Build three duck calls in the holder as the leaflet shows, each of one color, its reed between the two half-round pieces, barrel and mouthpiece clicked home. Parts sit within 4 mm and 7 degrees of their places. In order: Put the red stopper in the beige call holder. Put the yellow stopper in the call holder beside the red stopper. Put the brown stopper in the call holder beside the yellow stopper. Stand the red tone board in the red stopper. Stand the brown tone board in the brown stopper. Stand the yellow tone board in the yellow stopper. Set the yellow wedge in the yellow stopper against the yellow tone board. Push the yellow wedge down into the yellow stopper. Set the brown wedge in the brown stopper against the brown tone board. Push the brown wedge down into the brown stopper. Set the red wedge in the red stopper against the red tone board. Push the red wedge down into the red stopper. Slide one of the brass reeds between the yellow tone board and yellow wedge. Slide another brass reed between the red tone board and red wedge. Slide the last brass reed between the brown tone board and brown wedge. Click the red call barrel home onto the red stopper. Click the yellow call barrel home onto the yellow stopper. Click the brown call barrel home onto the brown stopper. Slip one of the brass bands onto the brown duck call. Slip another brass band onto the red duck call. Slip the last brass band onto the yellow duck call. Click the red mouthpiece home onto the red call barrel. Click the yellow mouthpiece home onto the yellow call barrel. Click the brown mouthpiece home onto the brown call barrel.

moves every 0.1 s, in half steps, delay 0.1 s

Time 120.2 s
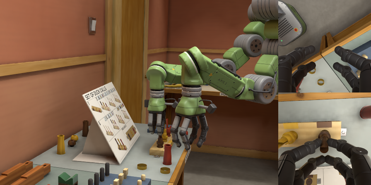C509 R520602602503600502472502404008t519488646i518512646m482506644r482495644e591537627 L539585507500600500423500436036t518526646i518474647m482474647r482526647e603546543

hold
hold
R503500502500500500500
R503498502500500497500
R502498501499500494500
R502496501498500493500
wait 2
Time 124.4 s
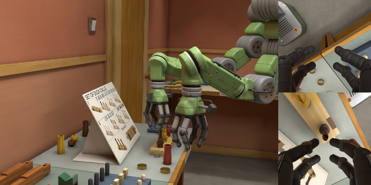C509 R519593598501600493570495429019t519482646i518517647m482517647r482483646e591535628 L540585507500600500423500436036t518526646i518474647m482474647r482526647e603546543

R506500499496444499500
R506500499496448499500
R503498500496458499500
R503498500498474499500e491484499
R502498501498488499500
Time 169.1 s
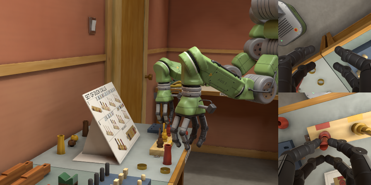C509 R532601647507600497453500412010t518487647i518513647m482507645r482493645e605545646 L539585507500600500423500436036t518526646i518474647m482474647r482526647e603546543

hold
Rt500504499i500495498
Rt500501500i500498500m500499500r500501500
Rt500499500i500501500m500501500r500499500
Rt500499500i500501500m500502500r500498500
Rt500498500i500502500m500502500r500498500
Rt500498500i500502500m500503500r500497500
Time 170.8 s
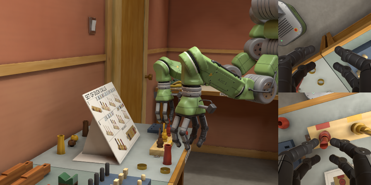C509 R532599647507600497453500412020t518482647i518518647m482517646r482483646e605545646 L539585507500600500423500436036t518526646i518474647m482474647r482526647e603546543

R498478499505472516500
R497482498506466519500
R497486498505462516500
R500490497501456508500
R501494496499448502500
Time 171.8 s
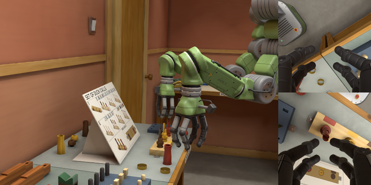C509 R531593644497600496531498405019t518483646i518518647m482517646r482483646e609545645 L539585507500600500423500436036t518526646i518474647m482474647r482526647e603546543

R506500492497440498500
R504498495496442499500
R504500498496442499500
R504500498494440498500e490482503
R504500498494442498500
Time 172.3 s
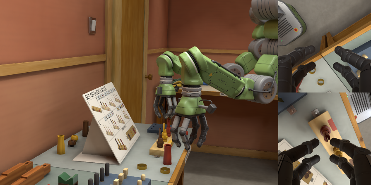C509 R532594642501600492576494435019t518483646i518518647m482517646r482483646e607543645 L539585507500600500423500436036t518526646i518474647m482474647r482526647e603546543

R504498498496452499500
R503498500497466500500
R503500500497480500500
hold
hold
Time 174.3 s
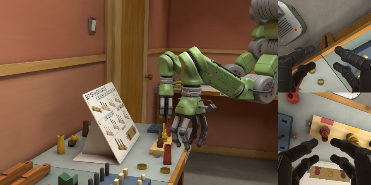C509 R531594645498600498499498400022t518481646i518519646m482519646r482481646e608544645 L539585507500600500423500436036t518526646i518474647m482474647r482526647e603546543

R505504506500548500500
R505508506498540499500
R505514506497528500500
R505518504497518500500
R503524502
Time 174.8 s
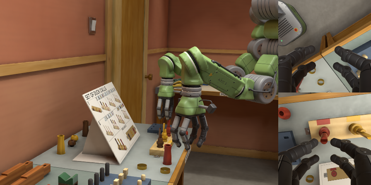C509 R532596647498600498464498407022t518481646i518519646m482519646r482481646e609546645 L539585507500600500423500436036t518526646i518474647m482474647r482526647e603546543

R502526501
R503518500500500500500
hold
hold
hold
R502498501500500503500t500504500i500496500m500496500r500504500
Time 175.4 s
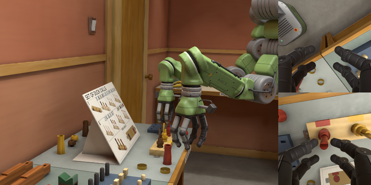C509 R532600646498600498462498408022t518481646i518519646m482519646r482481646e610547646 L539585507500600500423500436036t518526646i518474647m482474647r482526647e603546543

hold
R503500502500500503500t500504500i500496500m500496500r500504500
Rt500504500i500496500m500496500r500504500
Rt500504500i500496500m500496500r500504500
Rt500501500i500499500m500499500r500501500
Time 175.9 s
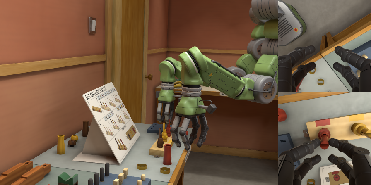C509 R532600647497600498462497408013t518486646i518515646m482514646r482486646e611547646 L539585507500600500423500436036t518526646i518474647m482474647r482526647e603546543

R506498499502502507500t500503498i500494497m500495498r500505498
R508496499507502515500t500507497i500489495m500491496r500509496
R511496498507500518500t500508496i500488494m500490495r500511495
R512494497507500518500t500509497i500488496m500492497
R511494495507500518500
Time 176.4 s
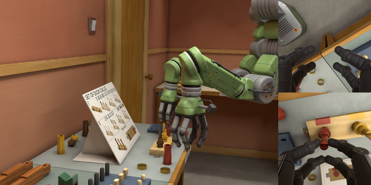C509 R533600646487599502462497408010t518487646i518513645m482507643r482494643e616549645 L539585507500600500423500436036t518526646i518474647m482474647r482526647e603546543

R510496497507500518500
R506498499505500511500t500505498i500492497m500499500r500501500
Rt500503499i500495498m500502501r500498501
hold
hold
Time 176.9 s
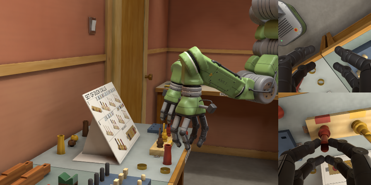C509 R534599646478597506462497408011t518487646i518513646m482507644r482492644e624551644 L540585507500600500423500436036t518526646i518474647m482474647r482526647e603546543

hold
R504498501500500503500
R506498499502500507500t500505498i500494498m500499500r500501500
R506498499502500507500t500506498i500493498m500498500r500502500
R506496499502500507500
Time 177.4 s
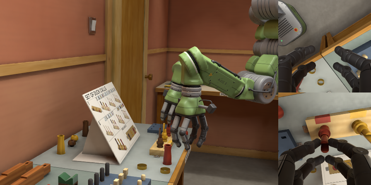C509 R534599646475597507462497408011t518487646i518513646m482508644r482492644e625552644 L539585507500600500423500436036t518526646i518474647m482474647r482526647e603546543

R506498499502500507500
R506498499501500508500t500505498m500499499
R504498501501500508500
R504498501502500507500
R506498499502500507500
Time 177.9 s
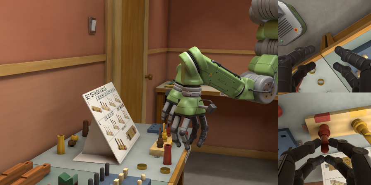C509 R535599646469595509462497408010t518487646i518514646m482507644r482493644e630552644 L539585507500600500423500436036t518526646i518474647m482474647r482526647e603546543

R506498499502500507500
R506498499504500508500
R506498499502500507500
R506500499502500507500
R504498501502500507500
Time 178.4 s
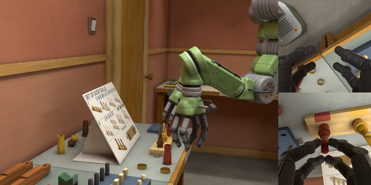C509 R535598645464592511462497407010t518487646i518514646m482507644r482493644e634553644 L539585507500600500423500436036t518526646i518474647m482474647r482526647e603546543

R506498499502500507500
R506498499502500507500
R506498499502500507500
R504498501502500507500
R506498499502500507500
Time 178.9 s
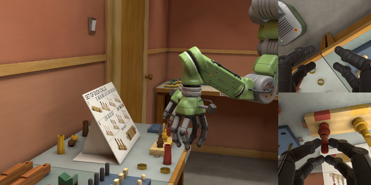C509 R536598645458590514462497407010t518487646i518514646m482507644r482493644e638553644 L539585507500600500423500436036t518526646i518474647m482474647r482526647e603546543

R507496500
R507492500
R506488499
hold
hold
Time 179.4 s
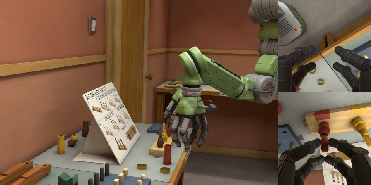C509 R537596645456589515462497407010t518487646i518514646m482507644r482493644e640553645 L539585507500600500423500436036t518526646i518474647m482474647r482526647e603546543

hold
R499498502496500492500
R495498504493500485500t500504499m500500501r500500499
R491496506491500481500m500499500
R491498506493500480500i500494498m500501500r500499500
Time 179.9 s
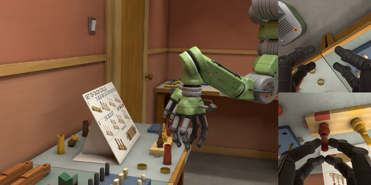C509 R536596645462592512462496407011t518487647i518513646m482508645r482493644e636553644 L540585507500600500423500436036t518526646i518474647m482474647r482526647e603546543

R491498506493500480500
R491498506493500480500t500504498
R491500506493500480500
R492500504491500481500
R492502504493500482500
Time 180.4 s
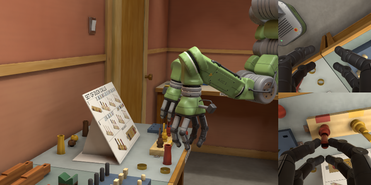C509 R534597646480598505462497408011t518487647i518513646m482508644r482492644e623551644 L539585507500600500423500436036t518526646i518474647m482474647r482526647e603546543

R494502505495500484500
R495502504493500485500i500495498
R495502504494500488500
R498500503496500492500
hold
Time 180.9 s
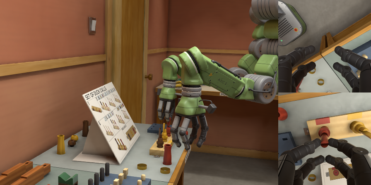C509 R532598647493600500461497408011t518487646i518514646m482508644r482492644e613548645 L539585507500600500423500436036t518526646i518474647m482474647r482526647e603546543

hold
hold
R503502500
R506504499501502498500
R506504499
hold
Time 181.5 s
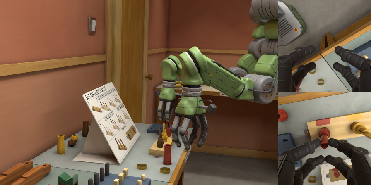C509 R533598647495600500460498408011t518487646i518514646m482508644r482492644e612547645 L539585507500600500423500436036t518526646i518474647m482474647r482526647e603546543

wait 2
R502500501
R502502501
R502502501
R502504501
R502504501498500499500
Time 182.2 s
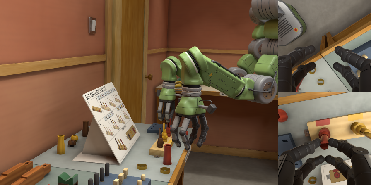C509 R532599647495600500460498408011t518487646i518514646m482508644r482492644e612547645 L539585507500600500423500436036t518526646i518474647m482474647r482526647e603546543

R500502500
R499502502500500497500
R499504502500500497500
R499504502498500493500
R498504503494500491500
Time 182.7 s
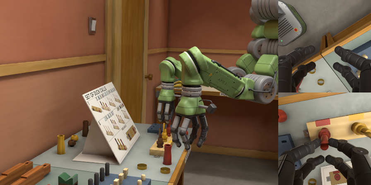C509 R532600647497600499460498408011t518487646i518514646m482508644r482492644e611547645 L539585507500600500423500436036t518526646i518474647m482474647r482526647e603546543

R498500503496500492500
hold
R502500501i500494498m500499500
Rr500501500
Rt500505498i500493498
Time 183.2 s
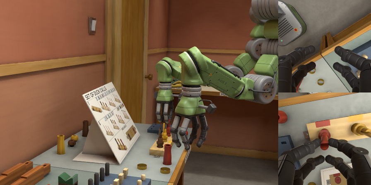C509 R532601647502600497460498408011t519487646i518514646m482508644r482492644e607546646 L539585507500600500423500436036t518526646i518474647m482474647r482526647e603546543

Rm500499500
R502502501r500501500
R502502501502500501500
R502504501t500505498i500492497m500498499r500502499
Rt500506498i500491497m500497499r500503499
Rt500507497i500490496m500496498r500504498
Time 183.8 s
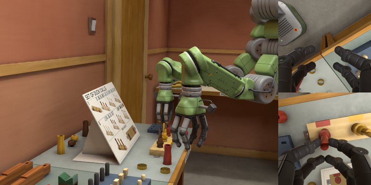C509 R532601647502600497460498408010t519487646i518513646m482507645r482493644e607546646 L540585507500600500423500436036t518526646i518474647m482474647r482526647e603546543

Rt500508497i500489496m500495498r500505498
hold
hold
Ri500489496
Rt500502500r500504499
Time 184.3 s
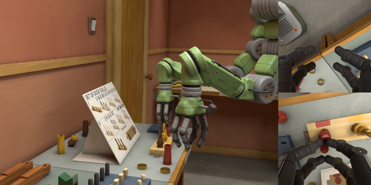C509 R532601647502600498460498408000t519492644i518507644m482506644r482494644e607546646 L539585507500600500423500436036t518526646i518474647m482474647r482526647e603546543

Rt500500501i500499500m500499500r500501500
Rt500496503i500505503m500505503r500495503
Rt500499501i500501501m500501501r500499501
Rt500501500i500499500m500498500r500502500
hold
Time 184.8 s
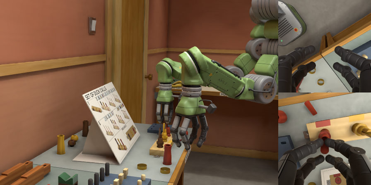C509 R532601647501600498460498408001t519491646i518508645m482509646r482491646e608546646 L540585507500600500423500436036t518526646i518474647m482474647r482526647e603546543

hold
Ri500499500m500499500r500501500
Rt500499500i500500501m500500499r500499500
Ri500501500m500501500
Ri500501500r500499500
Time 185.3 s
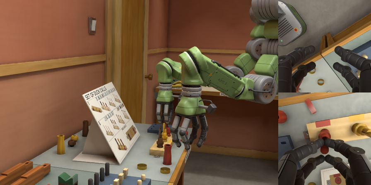C509 R532601647501600498460498408000t519492646i518507645m482507646r482493646e608546646 L539585507500600500423500436036t518526646i518474647m482474647r482526647e603546543

Ri500502500r500499500
R503498500i500502501m500501501
R506498499
R510498497t500499501r500499501
R515498496t500498501i500502501m500502501r500498501
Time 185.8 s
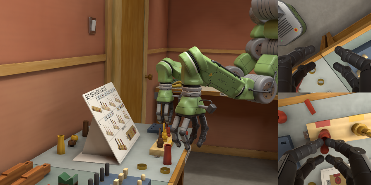C509 R532601647501600498460498408002t519491646i518509646m482509646r482491646e608546646 L539585507500600500423500436036t518526646i518474647m482474647r482526647e603546543

R515498496r500498501
R511498498m500502500
hold
R503498500
hold
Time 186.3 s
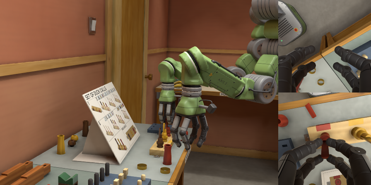C509 R534601646501600498460498408005t519489647i518510647m482511646r482490647e610547645 L540585507500600500423500436036t518526646i518474647m482474647r482526647e603546543

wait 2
R510500497
R515500493
R515500493
R512498497
R512498497
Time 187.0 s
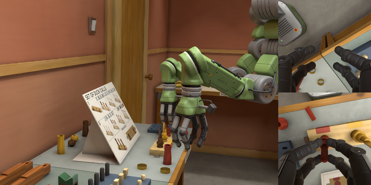C509 R536601645501600498460498408005t519489647i518510647m482511646r482490647e612547645 L539585507500600500423500436036t518526646i518474647m482474647r482526647e603546543

R510500497
R507500498
hold
hold
hold
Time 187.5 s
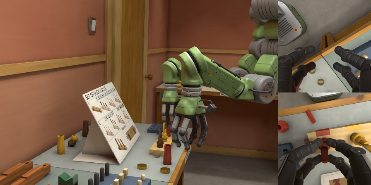C509 R538601644501600498460498408005t519489647i518510647m482511646r482489647e613548645 L539585507500600500423500436036t518526646i518474647m482474647r482526647e603546543

R506498499
R507498498
R503496500m500499500
R499490502
R499474502r500500499
R500462503
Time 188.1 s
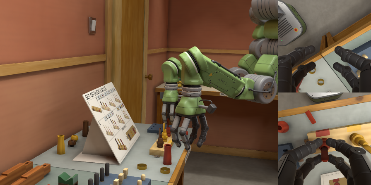C509 R538600644501600498460498408005t519489647i518510647m482511647r482489647e613548645 L539585507500600500423500436036t518526646i518474647m482474647r482526647e603546543

R506464502
R513470502
R522476504r500500501
R525480506
R519488504
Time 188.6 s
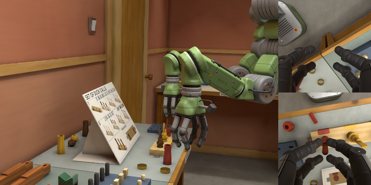C509 R540592644501600498460498408005t519489647i518510647m482510646r482489646e614546645 L539585507500600500423500436036t518526646i518474647m482474647r482526647e603546543

hold
hold
hold
hold
Ri500501500m500501500
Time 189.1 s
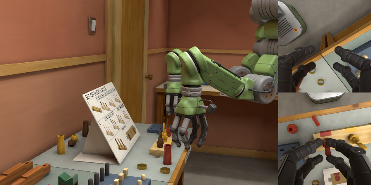C509 R542590645501600498460498408005t519489647i518510647m482510646r482489647e616546645 L539585507500600500423500436036t518526646i518474647m482474647r482526647e603546543

Rt500491503i500510503m500510503r500491503
Rt500472506i500530505m500527505r500471505
Rt500456505i500545504m500550503r500454503
Rt500450497i500550498m500546500r500454498
Rt500469496i500533496m500535496r500464495
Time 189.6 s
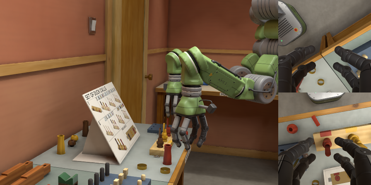C509 R542590645501600498460498408057t519463653i518536652m482535652r482465652e616546645 L540585507500600500423500436036t518526646i518474647m482474647r482526647e603546543

Rt500480495i500522495m500521495r500477495
hold
Rt500494498i500506498
Rt500496498m500502499
R506498502t500503499i500498499m500498499r500502499
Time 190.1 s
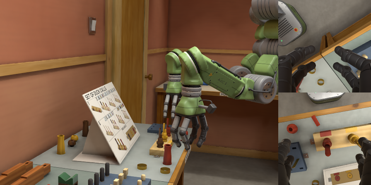C509 R542591645501600498460498408126t519427648i518573647m482573647r482427647e616546645 L539585507500600500423500436036t518526646i518474647m482474647r482526647e603546543

R520502500499496502500t500509500i500492500m500492500r500508500
R537508500499490502500t500513500i500489500m500489500r500512500
R558522502502478501500t500511500i500489500m500489500r500512500
R571536508503466502500t500508500i500490500m500490500r500511500
R573552509502458501500t500505500i500490500m500490500r500511500
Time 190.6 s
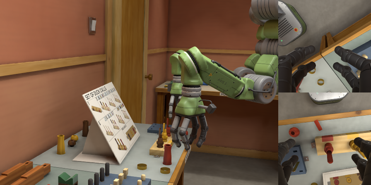C509 R548593645501600498468498405108t519438647i518562647m482562647r482438647e623548645 L539585507500600500423500436036t518526646i518474647m482474647r482526647e603546543

R565562510502456501500t500504500i500489500m500489500r500511500
R546572509502458501500t500505500i500490500m500489500r500511500
R528574506502464501500t500507500i500489498m500489498r500511496
R513562502502478501500t500508500i500489493m500489493r500511491
R506542502502490501500t500509500i500488489m500488488r500512486
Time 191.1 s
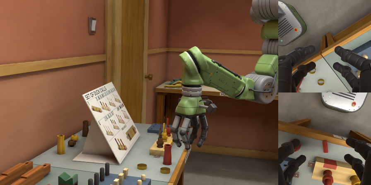C509 R562609647500600499504499400084t519447647i518547647m482547647r482455646e639552645 L540585507500600500423500436036t518526646i518474647m482474647r482526647e603546543

R503522500t500509497i500488486m500488486r500511488
R503506500t500509493i500489490m500489490r500511492
Rt500508490i500490494m500490495r500511497
Rt500510487i500491498m500491498r500509499
Rt500511490i500494499m500494499
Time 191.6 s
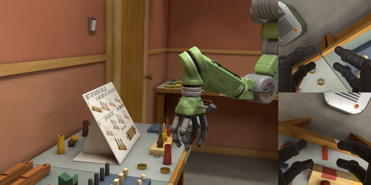C509 R563615647500600500509500400051t519461641i518528631m482528631r482473631e640552645 L539585507500600500423500436036t518526646i518474647m482474647r482526647e603546543

Rt500509494i500495500m500495500r500505500
Rt500507498i500495500m500496500
Rt500505500
Rt500505500i500498500
Rt500503499r500501499
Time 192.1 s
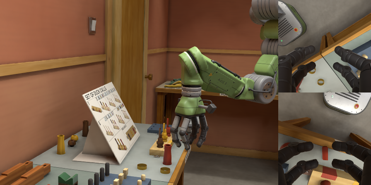C509 R563615647500600500509500400029t519475631i518520631m482520631r482480631e640552645 L539585507500600500423500436036t518526646i518474647m482474647r482526647e603546543

R502504501t500504498i500496498m500496498r500505497
R502514501t500504500i500499500m500499500r500500499
R503522500t500502500i500497499m500497499r500502499
R503526500t500501501i500502501m500501501r500498501
R503526500
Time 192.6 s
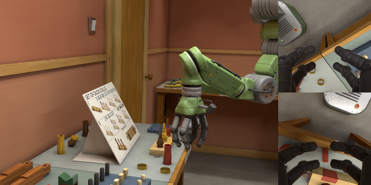C509 R563618647500600500509500400021t519481630i518517630m482518630r482483629e640553645 L539585507500600500423500436036t518526646i518474647m482474647r482526647e603546543

R502524501m500502501
R502518501r500499501
R503510502
hold
R503498500
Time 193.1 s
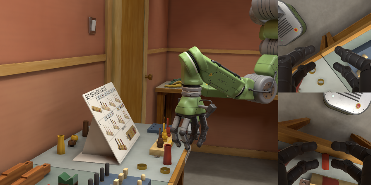C509 R563623647500600500509500400022t519481631i518519631m482519631r482481631e640553645 L539585507500600500423500436036t518526646i518474647m482474647r482526647e603546543

hold
R503502500
R501508498
R501512498
R501512498
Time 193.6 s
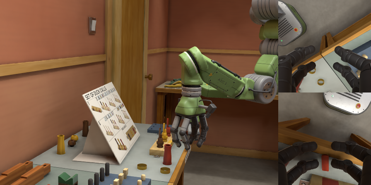C509 R563624647500600500509500400022t519481631i518519631m482519631r482481631e640553645 L539585507500600500423500436036t518526646i518474647m482474647r482526647e603546543

R503510500
hold
hold
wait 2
Rt500505500i500495500m500495500r500505500
hold
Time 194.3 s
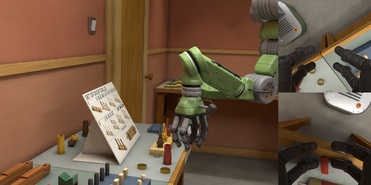C509 R563626646500600500509500400022t519481631i518519631m482519631r482481631e639554645 L539585507500600500423500436036t518526646i518474647m482474647r482526647e603546543

Rt500505500i500495500m500495500r500505500
Rt500503500i500495500m500495500r500505500
Rt500503500i500495500m500495500r500505500
Rt500503500i500495500m500501500r500499500
Rt500503500i500495500m500502500r500498500
